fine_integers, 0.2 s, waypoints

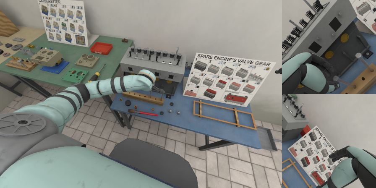R 456 -328 1118, 0 0 -100, 98 21 0, 81, tips 13 -10 103, 18 89 104, 3 90 105. L 481 111 872, 0 0 -100, -100 -6 0, 18, tips 13 -24 105, 20 -54 106, 5 -54 105. Base. Head 20 52. Camera 110 24 1389, 50 21 -84, 34 -94 -3
45574,-32761,111823,19704,24444,-19,8060,1270,-1036,10330,1781,8911,10423,342,8962,10523,48077,11093,87152,-22839,21509,-17,1792,1276,-2382,10457,2030,-5438,10557,540,-5431,10543,0,0,0,3455,9081

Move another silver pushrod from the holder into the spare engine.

45563,-32815,111875,19699,24441,1,8060,1259,-1023,10334,1785,8896,10429,337,8945,10527,47888,11026,83752,-22920,21438,-60,1822,1286,-2325,10435,2032,-5431,10558,533,-5481,10504,-30,-8,-2,3459,9080
